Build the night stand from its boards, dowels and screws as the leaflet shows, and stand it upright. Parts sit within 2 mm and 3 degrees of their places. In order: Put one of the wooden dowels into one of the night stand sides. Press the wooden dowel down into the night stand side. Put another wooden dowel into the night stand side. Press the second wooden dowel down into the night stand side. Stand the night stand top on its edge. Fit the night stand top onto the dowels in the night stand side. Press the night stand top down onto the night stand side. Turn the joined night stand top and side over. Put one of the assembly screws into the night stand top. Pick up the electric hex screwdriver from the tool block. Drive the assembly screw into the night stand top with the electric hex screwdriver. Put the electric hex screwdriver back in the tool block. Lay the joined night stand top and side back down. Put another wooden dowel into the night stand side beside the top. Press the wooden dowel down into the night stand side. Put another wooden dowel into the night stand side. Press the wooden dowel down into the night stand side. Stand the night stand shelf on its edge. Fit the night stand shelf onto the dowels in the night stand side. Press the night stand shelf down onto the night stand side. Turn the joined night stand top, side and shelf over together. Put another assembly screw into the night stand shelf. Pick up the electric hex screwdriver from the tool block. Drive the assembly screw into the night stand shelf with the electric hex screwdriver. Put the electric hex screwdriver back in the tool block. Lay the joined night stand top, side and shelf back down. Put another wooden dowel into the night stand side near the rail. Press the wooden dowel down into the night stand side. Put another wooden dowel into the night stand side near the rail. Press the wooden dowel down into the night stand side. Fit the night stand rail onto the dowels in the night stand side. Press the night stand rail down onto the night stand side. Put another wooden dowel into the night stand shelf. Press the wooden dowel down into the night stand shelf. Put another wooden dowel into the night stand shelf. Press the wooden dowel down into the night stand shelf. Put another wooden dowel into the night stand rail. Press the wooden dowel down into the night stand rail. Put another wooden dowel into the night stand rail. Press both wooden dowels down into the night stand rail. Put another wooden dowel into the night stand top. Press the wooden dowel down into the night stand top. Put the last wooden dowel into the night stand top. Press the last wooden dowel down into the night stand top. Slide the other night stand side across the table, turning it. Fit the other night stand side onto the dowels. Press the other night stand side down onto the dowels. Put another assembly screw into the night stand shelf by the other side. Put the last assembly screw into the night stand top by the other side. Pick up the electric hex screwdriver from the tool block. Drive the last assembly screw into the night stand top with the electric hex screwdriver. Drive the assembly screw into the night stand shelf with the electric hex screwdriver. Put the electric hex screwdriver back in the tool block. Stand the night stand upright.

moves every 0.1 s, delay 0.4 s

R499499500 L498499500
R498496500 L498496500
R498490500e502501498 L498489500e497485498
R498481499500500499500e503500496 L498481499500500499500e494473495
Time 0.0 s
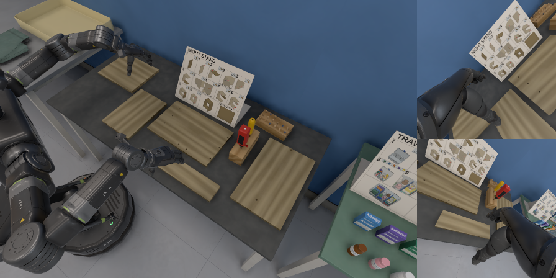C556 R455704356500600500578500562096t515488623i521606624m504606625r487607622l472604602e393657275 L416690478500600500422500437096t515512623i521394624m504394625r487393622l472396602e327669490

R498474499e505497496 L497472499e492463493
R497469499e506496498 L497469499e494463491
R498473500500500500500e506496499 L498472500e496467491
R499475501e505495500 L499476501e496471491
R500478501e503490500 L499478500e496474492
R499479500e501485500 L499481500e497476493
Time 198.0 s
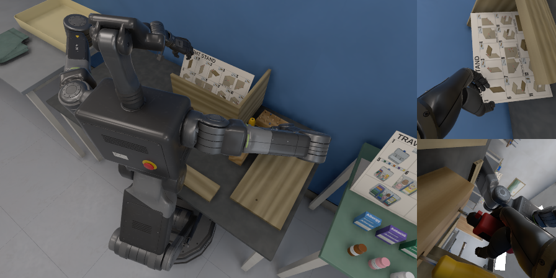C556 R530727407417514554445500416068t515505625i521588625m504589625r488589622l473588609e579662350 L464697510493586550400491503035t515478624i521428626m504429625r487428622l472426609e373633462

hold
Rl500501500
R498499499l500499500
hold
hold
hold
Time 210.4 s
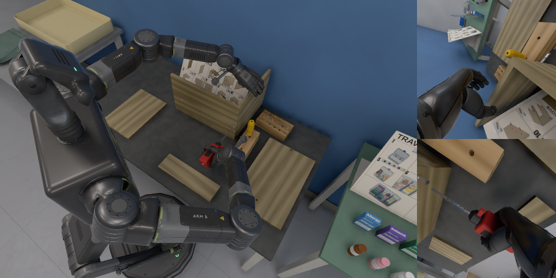C556 R494736393428526564523596488003t515535621i519558623m505547621r488551620l472578609e518674290 L545696449530586542427492568056t514489624i521418626m504418625r487417622l473415609e438640449

Ri499478490m500495497l501498500
hold
R500499498 L499498498
hold
hold
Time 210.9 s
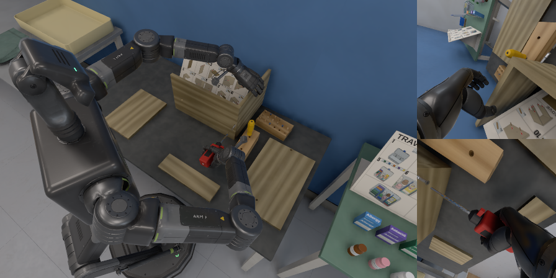C556 R494736392428526564523596488002t516535621i521557622m506547620r488551619l473574608e519673290 L545697449530586542427492568056t514489624i521418626m504418625r487417622l473415609e438641449

R499498499
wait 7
L500503501
L502507504
L504513507
L505516508500499499500
L505517508
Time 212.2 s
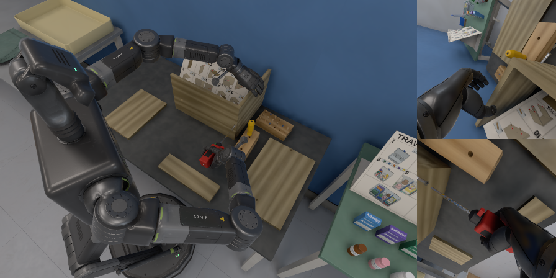C556 R494736392428526564523596488002t516535621i520557622m506547620r488551619l473574608e519673289 L545696449530586542427492568056t514489624i521418626m504418625r487417622l473415609e438640449

L505515507
L504513507
L503512506
L502509504
L501506503
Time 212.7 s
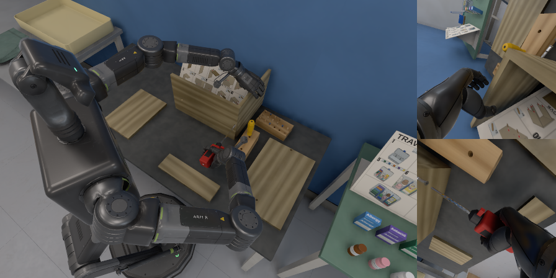C556 R494736392428526564523596488002t516535621i520557622m506547620r488551619l473574608e519673289 L548704452530586542426492567056t514489624i521418626m504418625r487417622l473415609e441646448

L500503502500500500500
hold
hold
hold
Lt501493500i500505500m500505500r500505500l500506500
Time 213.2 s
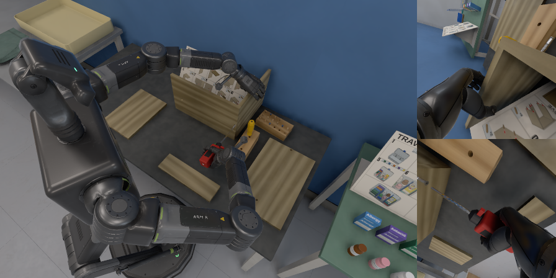C556 R494736392428526564523596488002t516535621i520557622m506547620r488551619l473574608e519673289 L550709455530586542426492567056t514489624i521418626m504418625r487417622l473415609e443650445

hold
Lt500494500i500505500m500505500r500505500l500505500
Lt500496500i500505500m500505500r500505500l500506500
Lt500496500i500505500m500505500r500505500
Li500506500m500505500r500505500l500505500
Lt500496500i500506500m500505500r500505500l500505500
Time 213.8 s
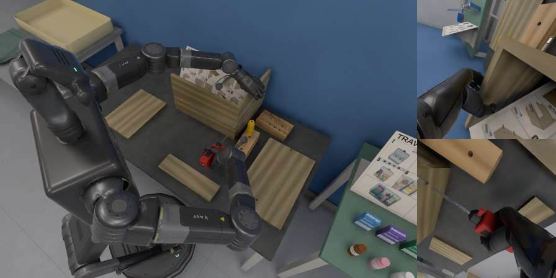C556 R494736392428526564523596488002t516535621i520557622m506547620r488551619l473574608e519673289 L550709455530586542426492567046t515483624i521422626m504422625r487421622l473420609e444651444

Lt500496500i500506500m500505500r500505500l500505500
Lt500496500i500506500m500505500r500505500l500505500
Lt500495500i500506500m500505500r500505500l500505500
Lt500495500i500506500m500505500r500505500l500505500
Lt500495500i500506500m500505500r500505500l500505500
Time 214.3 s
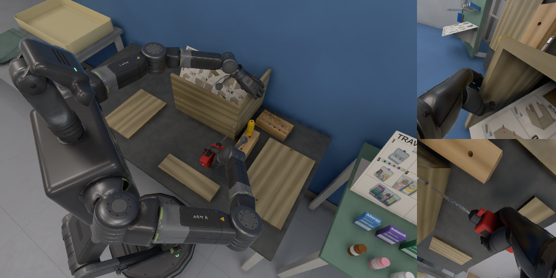C556 R494736392428526564523596488002t516535621i520557622m506547620r488551619l473574608e519673289 L550709455530586542426492567033t515478625i521430626m504430625r487429622l472428609e444651444

Lt500495500i500502500m500505500r500505500l500505500
Lt500495500m500505500r500505500l500505500
Lt500495500m500505500r500505500l500505500
Lt500495500m500505500r500505500l500505500
Lt500494498i500506498m500502499r500505500
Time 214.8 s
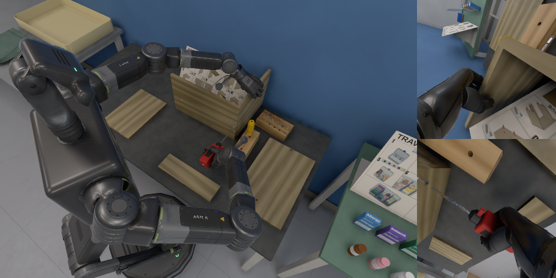C556 R494736392428526564523596488002t516535621i520557622m506547620r488551619l473574608e519673289 L550709455530586542426492567018t515471625i521438626m504437625r487437622l472436609e444651444

Lt501484494i500511496m500504497
Lt502474489i499516494m501507496r501504498
Lt503473488i499516494m501508496r501506498
Li499517494r501505498l500501500
Lt502474489
hold
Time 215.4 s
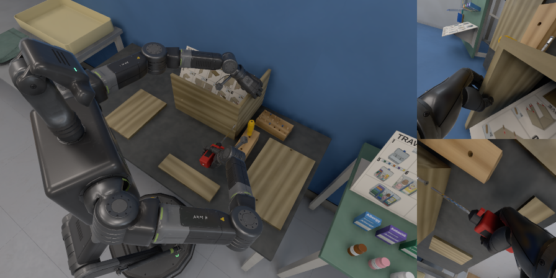C556 R494736392428526564523596488002t516535621i520557622m506547620r488551619l473574608e519673289 L550709455530586542426492567011t516466624i521439625m504441625r487444622l472443609e444651444

hold
Rt504538481i499478491m499494498r501494497l499498500
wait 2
Ri498479491m500497499r501495498
hold
Ri499477490r500496499l500499500 Lt503470486i500519493m500509496r501506497
R500499501i501473487l501499500 Lt506456473i499527487m500514493r501508496
R501500502 Lt507452468i499530485m501515492r501509496
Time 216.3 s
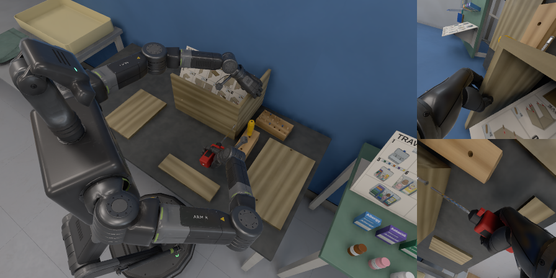C556 R494736392428526564523596488003t516534621i522558623m504546621r488551619l472573608e519673289 L550709455530586542427492567010t516465624i520439626m504441625r488444622l472444609e444651444

R503501504501499499500i500475489m501496498r501495498 Lt507451467i498531484m501516492r501508496l501501500
R504502505i498478491
R504501505 Lt506452468
R503499505t503537481m500495497
R502498504i497479491
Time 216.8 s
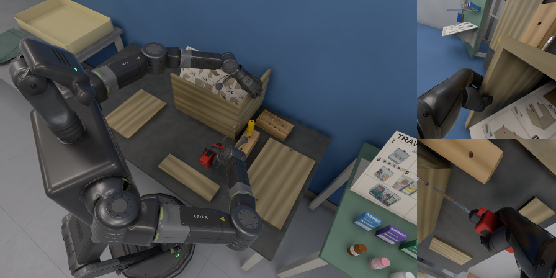C556 R495737392428526564523596488002t516535621i521558622m504547622r488551619l473572608e518674290 L550709455530586542426492567009t516465624i522440626m504442625r488444622l472444609e444651444

R501498503
R501497502m501497499r500495498
R501497502i498478491m501498499
R502497502
R502497503m501495497
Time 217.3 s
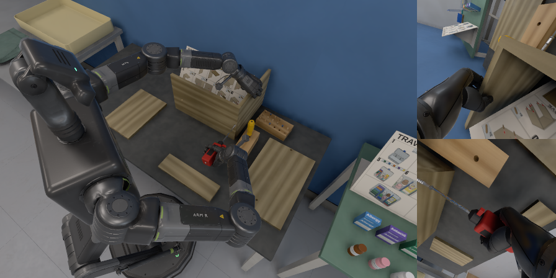C556 R496738395427525564524596489002t516535621i523558623m504547621r489551619l473572608e518675292 L550709455530586542427492568009t516465624i521440626m503442625r488444622l473445609e444651444

hold
R501497503
hold
R501497503i498477490m500494497
hold
